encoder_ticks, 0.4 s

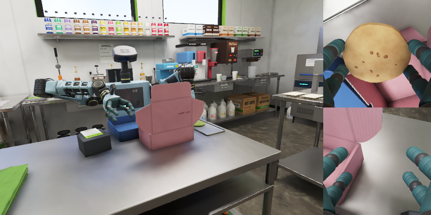R joints 138 65 -122 134 -122 48 -23, 522 -153 165, 83 29 -47, 33 -94 0, 70, tips 19 -43 131, 19 43 131, -19 43 131, -19 -43 131. L joints 124 28 -118 72 -59 90 11, 549 179 112, 0 1 -100, 90 -44 0, 74, tips 19 44 131, 19 -46 131, -19 -46 131, -19 43 131. Torso joints 569. Base. Camera 1343 -354 390, -88 42 -24, 44 90 -5
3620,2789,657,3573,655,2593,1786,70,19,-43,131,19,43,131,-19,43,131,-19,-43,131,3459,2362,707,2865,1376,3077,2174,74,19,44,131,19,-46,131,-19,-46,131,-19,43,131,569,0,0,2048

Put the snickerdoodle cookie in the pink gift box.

3620,2790,657,3574,655,2592,1785,69,19,-43,131,19,43,131,-19,43,131,-19,-43,131,3437,2184,729,2755,1430,3074,2464,59,19,38,131,19,-36,132,-19,-36,132,-19,34,131,569,0,0,2048
